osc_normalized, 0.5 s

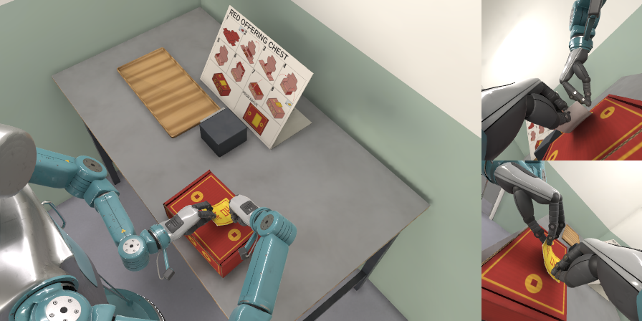R 524 -163 123, 3 21 -98, 12 97 21, 0, tips 14 47 122, 24 47 125, 4 49 124. L 464 -116 143, 75 1 -67, -67 0 -75, 0, tips 15 -40 124, 22 -51 125, 4 -51 125. Base. Camera 199 -578 1173, 36 44 -83, 77 -64 -1

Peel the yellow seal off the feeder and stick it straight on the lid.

[-0.041, 0.287, -0.056, -0.218, 0.025, -0.005, 0.99, -0.011, -0.097, 0.028, 0.015, 0.062, 0.025, -0.004, 0.037, 0.017, -0.042, 0.002, -0.074, -0.002, -0.031, 0.001, 1.00, 0.000, 0.000, 0.000, 0.000, 0.000, 0.000, 0.000, 0.000, 0.000, 0.000, 0.000, 0.000]
